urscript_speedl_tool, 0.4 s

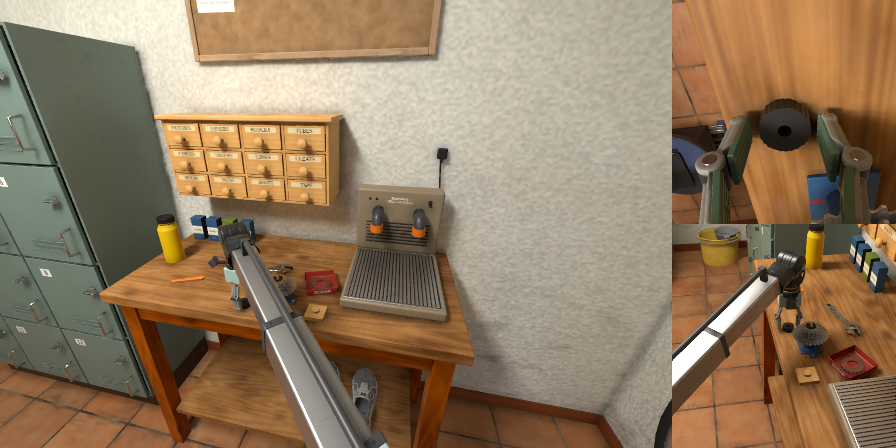R -293 582 719, 0 100 0, 30 0 95, 51. Base. Camera 606, 0 41 91, 100 0 0

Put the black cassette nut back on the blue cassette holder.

speedl(in_tool([0.000, 0.001, 0.002, 0.00, 0.00, 0.00]), a=5)
rq_move(120)
set_base([0.000, 0.000, 0.000])
